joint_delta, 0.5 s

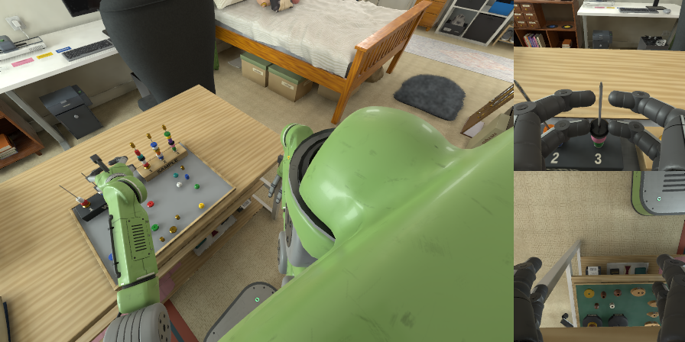R joints 51 -33 67 80 118 151 -23, 286 -450 -5, 0 0 -100, 1 100 0, 126, tips 18 -74 147, 18 74 147, -18 74 147, -18 -74 147. L joints -28 12 30 67 131 60 -72, 728 -29 112, 91 -1 -42, -1 -100 0, 12, tips 18 16 130, 18 -12 129, -18 -17 130, -18 18 130. Torso joints 632. Base. Camera 82 -56 669, 40 -44 -81, -74 -68 0

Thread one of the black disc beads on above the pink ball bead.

L501500493496500487511499t500500501i500499500m500504499r500496499 B500500500
